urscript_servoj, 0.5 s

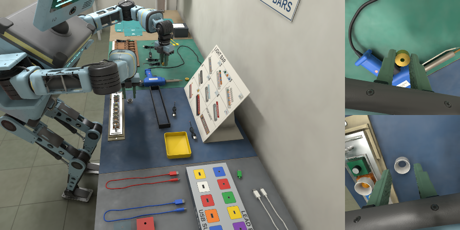R joints 134 5 -105 106 -83 74 -7, 395 46 42, 0 -1 -100, 96 27 0, 38. L joints 135 57 -102 99 -84 87 97, 533 332 91, 0 0 -100, 82 -57 0, 23. Torso joints 306. Base. Camera 692 -895 770, -6 75 -66, 99 11 4
servoj([2.3463, 0.0795, -1.8389, 1.8422, -1.4476, 1.2844, -0.1286]) # right
rq_move(168) # right
servoj([2.3482, 0.9908, -1.7727, 1.7338, -1.4736, 1.5155, 1.6922]) # left
rq_move(201) # left
set_torso([0.306])
set_base([0.000, 0.000, 0.0000])

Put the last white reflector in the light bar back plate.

servoj([2.3073, 0.0701, -1.8740, 1.8346, -1.4945, 1.2559, -0.1181]) # right
servoj([2.3485, 0.9909, -1.7725, 1.7336, -1.4736, 1.5159, 1.6913]) # left
rq_move(216) # left
